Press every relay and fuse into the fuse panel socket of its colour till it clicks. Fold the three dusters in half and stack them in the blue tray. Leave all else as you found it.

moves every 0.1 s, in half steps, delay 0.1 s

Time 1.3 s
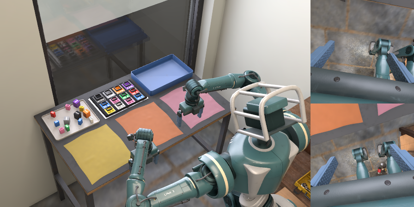C545 R551838563500600501584500554110e621794590 L498849500501600500584500555110e494806426

hold
R508500502
R519500506
R536500514
R552500518
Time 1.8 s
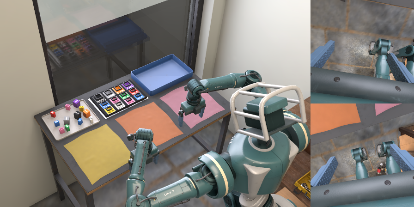C545 R554838564500600501584500554110e622794591 L498849500501600500584500555110e494806426

R565502523
R576502527
R583502529
R584500530
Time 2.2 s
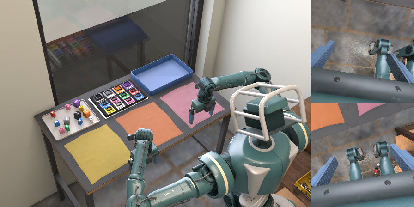C545 R568838569500600501584500554110e635795597 L498849500501600500584499555110e494806426

R584500530
R584500530
R583502529
R583502529
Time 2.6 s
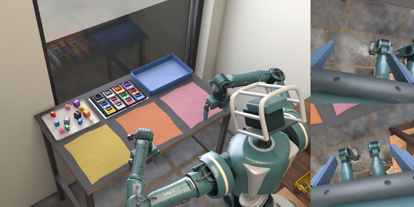C545 R586838576500600500584500554110e653797601 L498849500501600500584499555110e494806426

R583502529e593504495
R584500530
R584500530
R584500530
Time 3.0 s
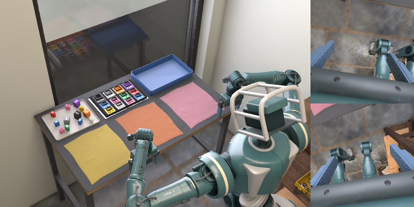C545 R603838582500600500584500554110e673799600 L498849500501600500584499555110e494806426

R583500529
R583502529
R583502529
R582500530
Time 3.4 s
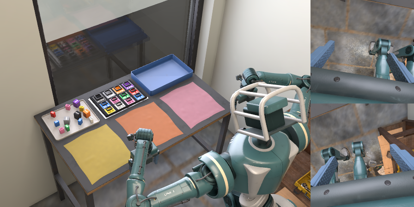C545 R621839588500600500584500554110e692802594 L498849500501600500584499555110e494806426

R578500528
R571502524
R555502520500502500500
R540500514
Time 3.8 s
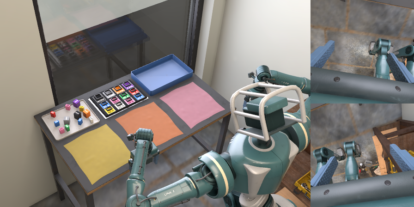C545 R636839594500600500584500554110e707804585 L498849500501600500584499555110e494806426

R523500508
R510500503
hold
hold
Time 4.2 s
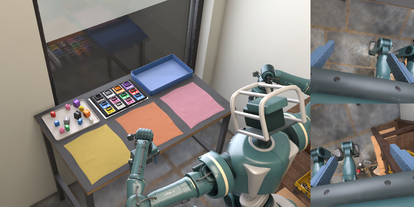C545 R640839595500600500584500554110e712805581 L498849500501600500584500555110e494806426

hold
B501503495
B503507487
B506512477
B508516469
B510520461
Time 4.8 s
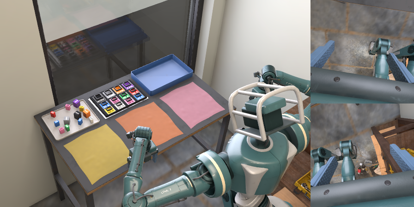C545 R642839594500600500586500551110e712805577 L496849504501600500586500552110e489806430

B511524453
B513528447
B515531441
B517534436
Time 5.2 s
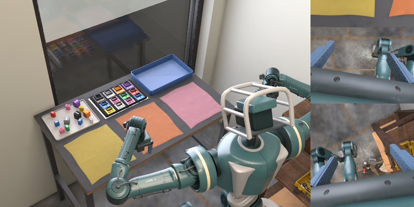C545 R645839589500600500592500539110e713805563 L490849518501600500592500540110e473806446

B518535431
B519536428
B520537427
B520538426
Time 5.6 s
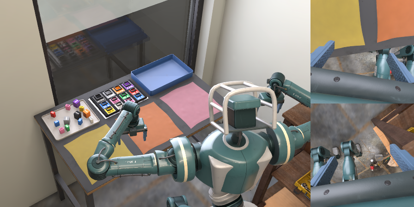C545 R649839580500600500598500520110e711805542 L483849542501600500598500521110e452806474

B519538427
B519537428
B518536431
B517533435
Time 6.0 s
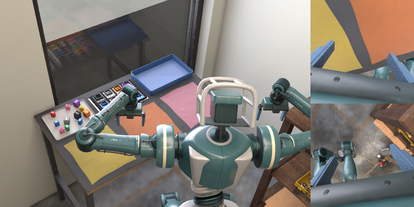C545 R651839571500600500600500499110e703805520 L480849568500600499600500500110e436806509

B516531439
B514528445
B512525452
B510521460
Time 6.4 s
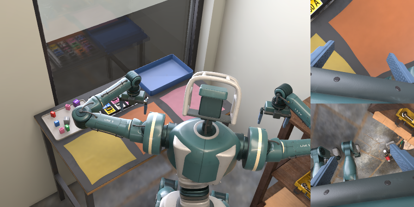C545 R652839562500600500598500481110e694805503 L483849591500600499598500482110e429806540

B508517467
B506512476
B504508485
hold
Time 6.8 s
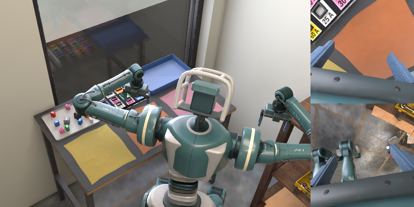C545 R651839558500600500596500471110e687805494 L486849602500600499596500472110e427806557

hold
hold
hold
hold
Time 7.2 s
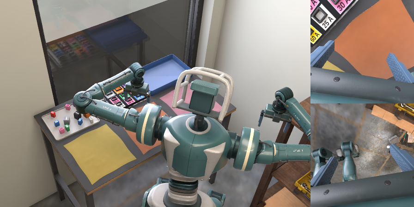C545 R651839557500600500596500470110e686805493 L487849604500600499596500471110e427806559

E502500
E516500
E543501
E577502
E610503
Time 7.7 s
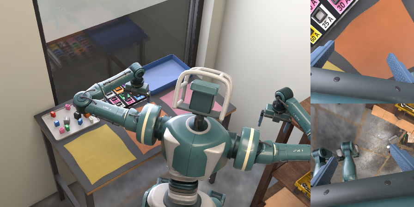C545 R651839557500600500596500470110e686805493 L487849604500600499596500471110e427806559

E635504
E648505
E649505
E636504
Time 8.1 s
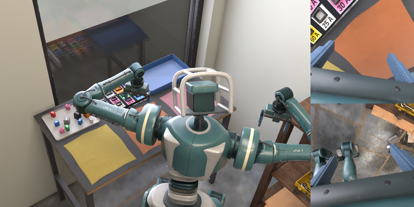C545 R651839557500600500596500470110e686805494 L487849604500600499596500471110e427806559

E612503
E579502
hold
hold
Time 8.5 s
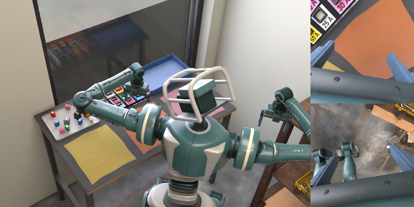C545 R651839557500600500596500470110e686805494 L487849604500600499596500471110e427806559

hold
hold
hold
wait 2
L496500501500496500500
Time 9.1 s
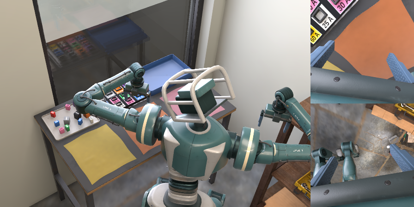C545 R651839557500600500596500470110e686805494 L487849604500600499596500471110e427806559

L489500503500492500500
L480500505500486500500
L474500508500480500500
L469502511500476500500
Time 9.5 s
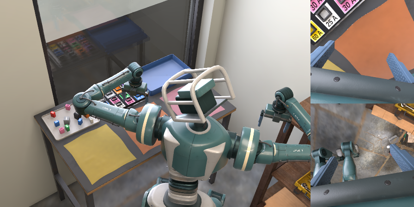C545 R651839557500600500596500470110e686805494 L484849605500600500598500479110e427807558

L466502511500472500500
L463500511500472500500
L463500511500472500500
L463502511500472500500
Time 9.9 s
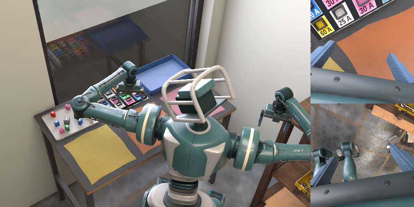C545 R651839557500600500596500470110e686805493 L476849607500600499600500498110e425808554

L464502512500472500500
L464500512500472500500
L464500512501472501500
L463500511501472501500
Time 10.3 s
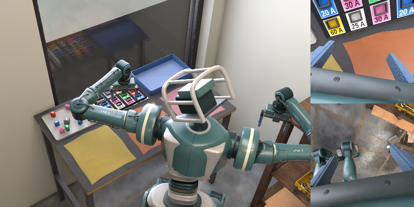C545 R651839557500600500596500470110e686805493 L469849609501600499598500519110e424808551

L463500511500472500500
L464500512500472500500
L466502511500472500500
L467502509500474500500
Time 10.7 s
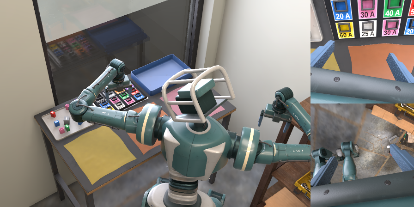C545 R651839557500600500596500470110e686805493 L461850612500600500592500538110e424809548

L470500509500478500500
L479500507500484500500
L486500505500488500500
hold
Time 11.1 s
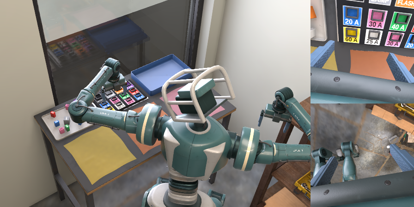C545 R651839557500600500596500470110e686805493 L456850613500600500586500551110e423809547

hold
L500500500
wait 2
L497502497500494500500
L494502494500490500494
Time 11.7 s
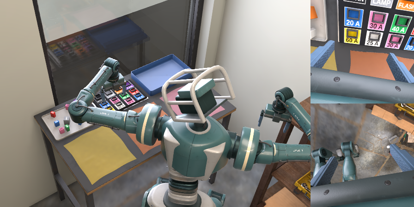C545 R651839557500600500596500470110e686805494 L455850613500600500585500553110e423809547

L489502491500484500500
L487502490500478500493
L485504487500472500500e499510482
L483504486500470500495
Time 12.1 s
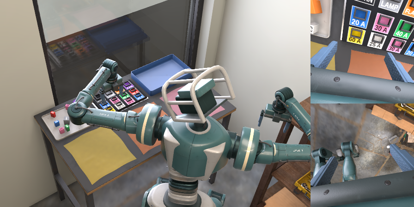C545 R651839557500600500596500470110e686805494 L453850612500600500577500564099e423809544

L482504484500470500500
L482504481500468500494
L483504483500468500500
L482504484500468500495
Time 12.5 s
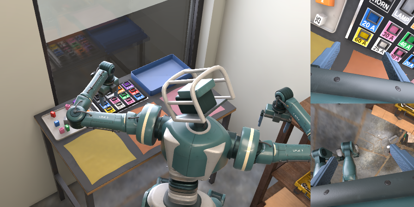C545 R651839557500600500596500470110e686805494 L449851608500600500560500580088e422811540

L480504486500468500500
L480502483500468500495
L482502484500468500500
L482504484500468500495e500512480
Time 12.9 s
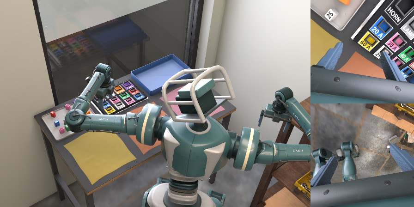C545 R651839557500600500596500470110e686805494 L445852605500600500540500592078e422811535

L482504484500468500500
L482504484500468500495
L482504484500470500500
L482504484500470500495
